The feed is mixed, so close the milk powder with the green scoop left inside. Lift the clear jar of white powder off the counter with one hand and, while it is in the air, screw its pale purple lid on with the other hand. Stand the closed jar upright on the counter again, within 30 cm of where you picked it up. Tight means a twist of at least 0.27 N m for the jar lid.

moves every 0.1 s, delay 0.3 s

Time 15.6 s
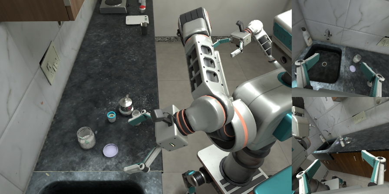C547 R611674506418527449454523586144e718707499 L491634330422562502502499600144e544584413

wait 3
L500501500499500499500
L500502501499499498500
L500503501498499497500
L501504501498499496500
L501504501497499495500
L502505501497498494500
L501506501496498493500
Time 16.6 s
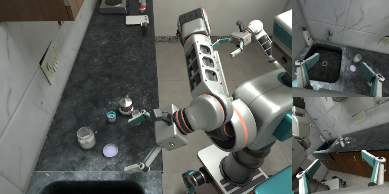C547 R611674506418527449454522586144e718707499 L491634330423563501501500600144e544585414

L501507502495498493500
L502507501494497492500e487520515
L503508501494496491500e485523516
L504508501493496490500e484525517
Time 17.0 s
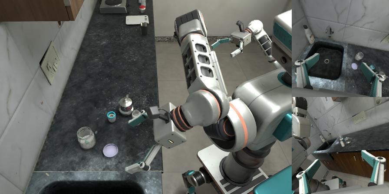C547 R611674506418527449454522586144e718707499 L492636330427568497499503600144e542588417

L504509501493496489500
L505509500492495489500
L505509499491494488500
L506508499491493488500
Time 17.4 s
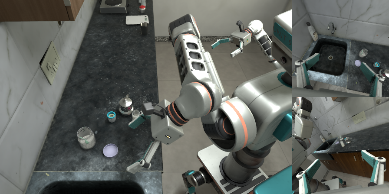C547 R611674506418527449454522586144e718707499 L492638331434574490496510599144e537595422

L506508498490492487500
L508507497489492487500e483541518
L509506497488491486500e482545517
L509505497487490486500e482548515
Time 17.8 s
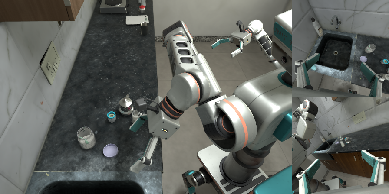C547 R611674506418527449454522586144e718707499 L494641331445581479492520598144e533604427

L510504496486489486500e484550515
L511503496485489487500e485553513
L512500496484488487500
L512498496483487487500
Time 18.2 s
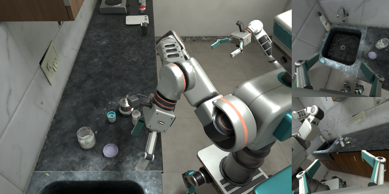C547 R611674506418527449454523586144e718707499 L497643330460584463487534593144e527618433

L512496497481486487500
L512495497480486487500
L513492498479485488500
L513490500478485489500
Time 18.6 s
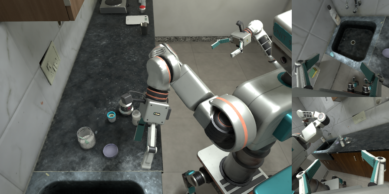C547 R611674506418527449454523586144e718708499 L501643329478581445481552583144e522635436

L512487502476485490500e491568490
L511485504475485490500
L511484506474484491500
L510483509473484491500
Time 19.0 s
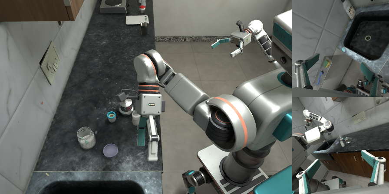C547 R611674506418527449454522586144e718707499 L505641328499567426478572566144e519655437

L509481512471485492500
L507480515470485493500
L506480519468486494500
L504481522468486495500
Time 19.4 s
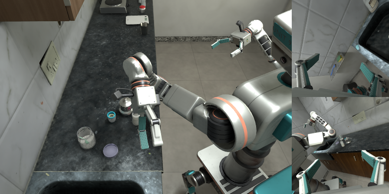C547 R611674506418527449454522586144e718707499 L508636330519543412477590538144e517677432

L503482526467488495500
L501483530466488496500
L499485533465489496500
L497488537464490497500
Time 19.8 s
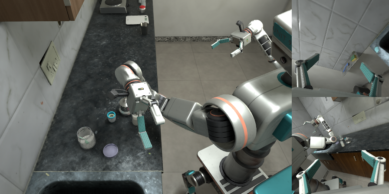C547 R611674506418527449454522586144e718707499 L510630335536509407481598502144e518698422

L495492540463492497500
L494495543462493497500
L492500544462494497500
L491505546462495497500
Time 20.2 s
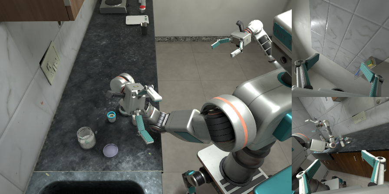C547 R611674506418527449454522586144e718707499 L510625345546472416488592463144e521716407

L490510547462497497500
L489515548461498496500
R499500499 L499500499500500500500
hold
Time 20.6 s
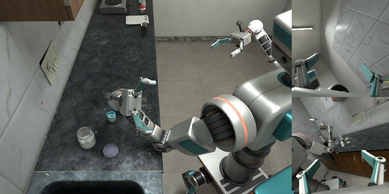C547 R611674506418527449454523586144e718707499 L508624360550439438494569427144e526730387

hold
hold
hold
L499500499
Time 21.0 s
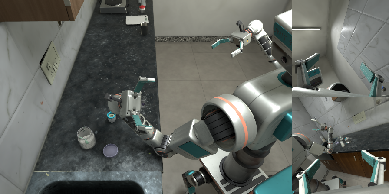C547 R612674506418527449454523586144e718707499 L507624362550435443495563423144e527731384

R499494499e508488502 L499496498501500500500e504494510
R499486499501500500500e517472504 L500488497e508484520
R500475499e522456505 L500478498e510473527
R502469500e522448505 L502470499e510465527
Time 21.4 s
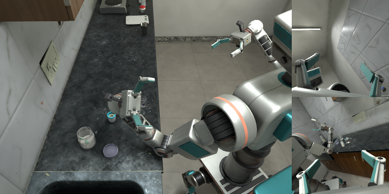C547 R612674506418527449454523586144e718707499 L507624362550435443495563423144e527731384

R501467500e519448504 L501466500e508462524
R499469501e515452503 L499468501e507463519
R499473501499500500500e512457501 L499471501e507466514
R501474502e510460501 L500473501e507467512
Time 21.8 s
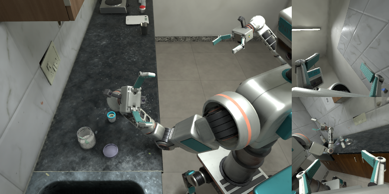C547 R612665505418528449454522586144e724696500 L508617361550435443495564423144e529725391

R500476500e510462500 L499475501e508469512
R500480500e510464500 L499480501e510471511
Re509473500 L499487501e508480510
Le506489506
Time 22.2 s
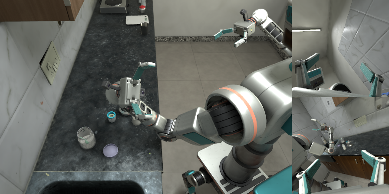C547 R611656505418527449454522586144e728681501 L507607362550435443495564423144e532713396

hold
hold
hold
R500499500
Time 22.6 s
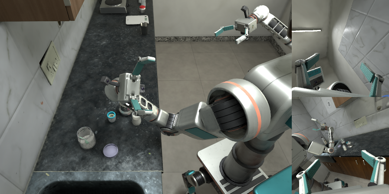C547 R611652505418527449454522586144e731672501 L507603362550435443495564423144e534705399

hold
L500500501499500500500
L501500502498499500500
L501500505495497499500
L502499508492495499500
L502500512488492498500
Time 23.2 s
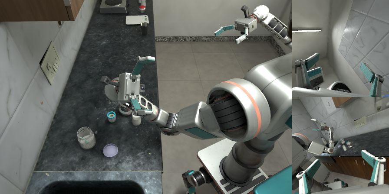C547 R611652506418527449454522586144e731671501 L507603362550435443495564423144e534705399

L502501517484490498500
L501504520482488497496
L500506524480487498500
L499509525479487498495
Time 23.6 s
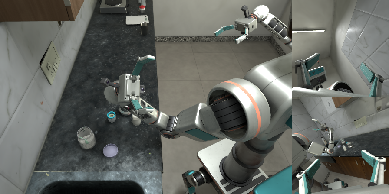C547 R611652506418527449454522586144e731671501 L508603364552430450499558419144e534707395

L498511526478486498500
L497514526478486498500
L496516527478486498500
L495519527478487499497
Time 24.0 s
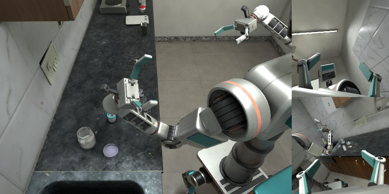C547 R611652506418527449454522586144e731671501 L508605371555421473513540409139e535712384

L494522528478487499500
L493525527478487500500
L491528527477487500500
L490530526477487500500
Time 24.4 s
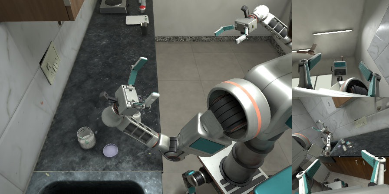C547 R611652506418527449454522586144e731671501 L506609380554416501528516405136e537716370

L489533525477487500500
L489535524478487501496
L488537523478487501500
L487539521478487501495
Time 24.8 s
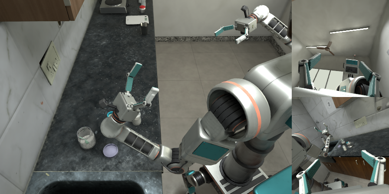C547 R611652506418527449454522586144e731671501 L504618389551420530541492409136e539717356

L486542520477487501500
L486544519477488502500
L485546517477488503500
L484547515477488503497
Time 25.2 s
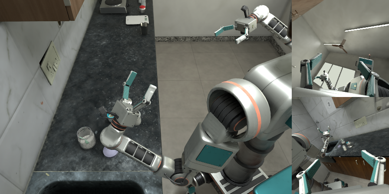C547 R611652506418527449454522586144e731671501 L500630396545430555553472420131e542717343

L483548513477488503500
L483549511477488503500
L483551509477488504500
L483552507477488504497
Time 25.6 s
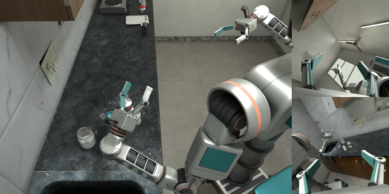C547 R611652506418527449454522586144e731671501 L495644402538448577564455438128e544714331

L483552505477489505500
L482552502477489505500e504487474
L482553500476489505500e503486475
L481553497476490505497e503486476
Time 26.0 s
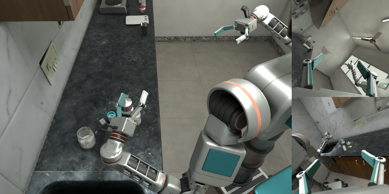C547 R611652506418527449454522586144e731671501 L489660405528470591573444460125e546710320

L481552495476490506500
L481551492477490507500
L482551490477490507500
L482549488477491507497
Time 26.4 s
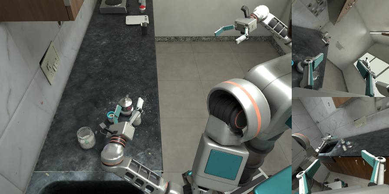C547 R611652506418527449454522586144e731671501 L484677405517496598579441484122e547706312

L482548486476491508500
L481547483476492508500
L482545481476492509500
L482542479477493509497e498484484
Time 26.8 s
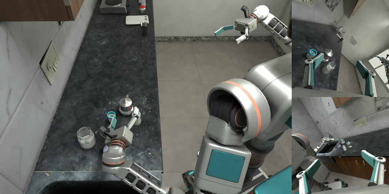C547 R611652506418527449454522586144e731671501 L478694403506522597584446507119e548701305

L483540477477493509500
L482538475477494510500
L482535474476494510500
L483532473477495510497
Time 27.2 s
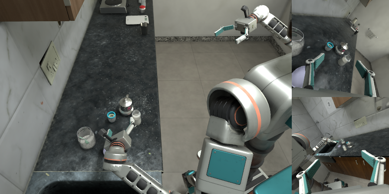C547 R611652506418527449454522586144e731671501 L472708397495547588587458527116e547695298

L484528472477495510500
L485524473479496510500
L487518476482497509500
L490513482486498507500
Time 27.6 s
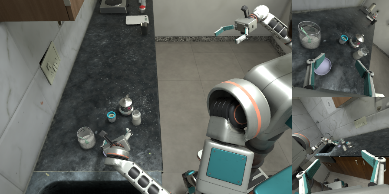C547 R611652505418527449454522586144e731671501 L466720389483566573588477541113e546689294

L493509487490499505500
L496505492494499503500
hold
hold
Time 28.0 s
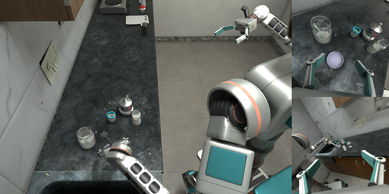C547 R611652506418527449454522586144e731671501 L462727381474578557588495548113e544684290

L500500499
hold
hold
L499503501499500500497
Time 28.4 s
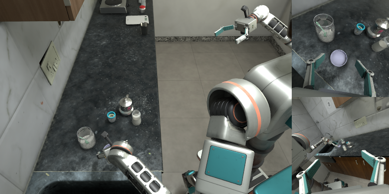C547 R611652506418527449454522586144e731671501 L461728379471580553587500549113e544683289

L498507502499500500493
L495514505
L493521506500500500487
L491527508
L490531509500500501497
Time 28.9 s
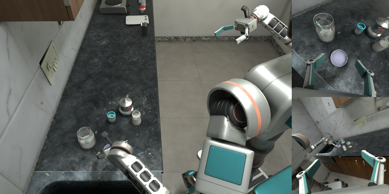C547 R611652506418527449454522586144e731671501 L460729379471580552587500549109e543683290

L490530509e497516514
L492528508
L495522506500500500500
L496522504499500500460
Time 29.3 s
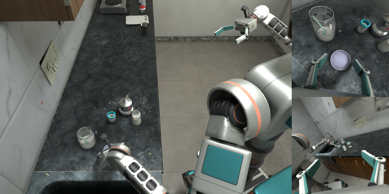C547 R611652506418527449454522586144e731671501 L458738381471580552587500549097e542686293

L496522504499499499490
L496524503499499499490
L498526503499499499490
L499522501499499499490
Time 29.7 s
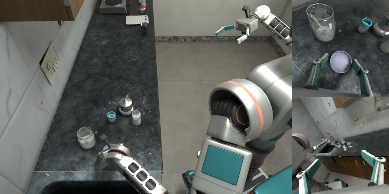C547 R613652505418527449454522586144e731671501 L456739383471579553588501548080e541688295

L499522500498499499490
L499522501498499499490
L499523501498499499490
L499523501498499499490
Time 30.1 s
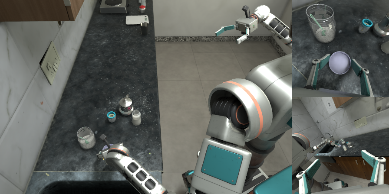C547 R613652505418527449454522586144e731672501 L456740383470579554588501548088e540689296

L499523501499499499490
L498524501499499498490
L498525501499500498490
L498525502498500498490
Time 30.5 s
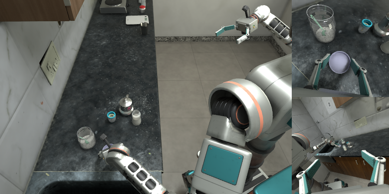C547 R613652505418527449454522586144e731672501 L456739383470579553588501548080e541688295

L498525503498499499490
L498525503498499499490
L498525502498499499490
hold
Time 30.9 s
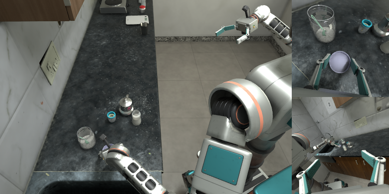C547 R613652505418527449454522586144e731672501 L456739383470579554588501548075e541688295

hold
R494502501 L499514503
R493503499 L499500503
R491506497500501501500 L502480506499499497500
R491508495499501502497 L507458509501499495500
R490510492499501503500 L512437512502500494500e483479494
R488513490499501504495 L517431513503501493500
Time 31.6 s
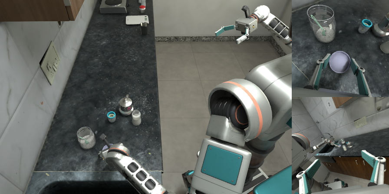C547 R612652505418527449454522586144e731672501 L456739383470579553588501548075e540688295

R483517487499502504500 L520436517504501491500
R480520485499502505496 L524443520505501489500
R477522482499502506500 L530451525505500487500
R475525480499503507497 L536458528506500485500
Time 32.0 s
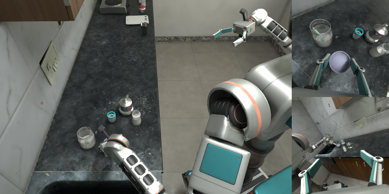C547 R608655503417524450454522586138e730675500 L459723386474580554587495549075e536682293

R472528478499503508500 L540468533507500484500
R471529477499503508496 L544475537508500482500
R471529477499503508500 L550483541509501480500
R471529477499503508497 L555489544509501479500
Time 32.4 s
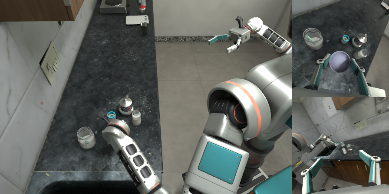C547 R601662498415519451455520587131e727683496 L468706394485580558585481549075e530677293

R471529477498503508500 L557493547509500478500
R471529476498503508496 L558495547510500477500e499528525
R471530476498503508500 L559495548510500477500
R471530477499503508497 L559496548510500477500
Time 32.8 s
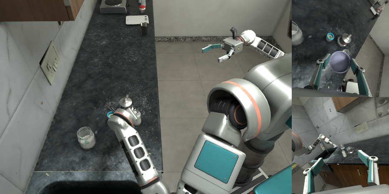C547 R592671490412510454456517588124e723693489 L483699406501576565579460546075e526680298

R471529478499504508500 L559496548510500477500
R472528478499504508500 L558496548510500477500
R474526479499503507500 L559495548510500477500e518539535
R476524481499503506496 L558495548511500477500e523541537
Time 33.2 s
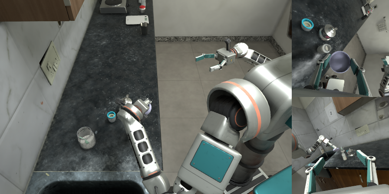C547 R583681483410501456457515589118e717703481 L501698422518566573566437541075e526689306

R480521484499502505500 L558495548511500477500e529542539
R483518486499502505500 L558495548510500477500e534540540
R486514489 L557495547510499478500e539538540
R489512491499501503500 L555495546509499479500e542535539
